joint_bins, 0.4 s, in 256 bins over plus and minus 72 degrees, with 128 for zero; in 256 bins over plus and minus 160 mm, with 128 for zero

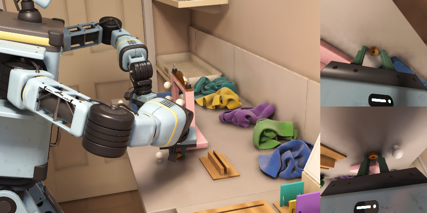R joints 88 57 -93 108 -83 46 -37, 451 -180 17, 11 57 -82, -98 19 0, 25. L joints 109 32 -115 112 -95 68 106, 406 132 14, 1 0 -100, -44 90 -1, 44. Torso joints 487. Base. Camera 186 -1296 586, 18 92 -33, 97 -21 -6

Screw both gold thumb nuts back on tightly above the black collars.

130 129 129 130 129 131 130 0 128 128 128 128 128 128 128 101 128 128 128 128
